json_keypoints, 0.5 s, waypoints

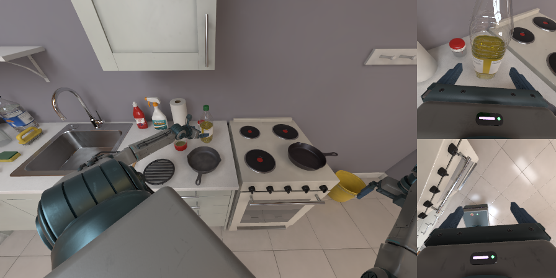R 725 -239 174, 0 0 -100, 0 -100 0, 110. L 609 612 119, 84 8 -53, 10 -99 0, 110. Head 44 42. Camera 115 61 726, 53 51 -67, 69 -72 0
{"right": {"points": [725.2, -238.6, 294.2, 725.0, -173.9, 174.0, 725.0, -303.9, 174.4]}, "left": {"points": [507.8, 602.3, 182.8, 615.7, 547.8, 119.5, 602.4, 677.1, 119.0]}, "head": [0.767, 0.737]}

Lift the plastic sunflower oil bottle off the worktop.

{"right": {"points": [724.7, -239.0, 294.7, 724.6, -174.1, 174.6, 724.5, -304.1, 174.8]}, "left": {"points": [571.1, 608.4, 172.2, 679.0, 553.9, 108.7, 665.8, 683.3, 108.6]}}
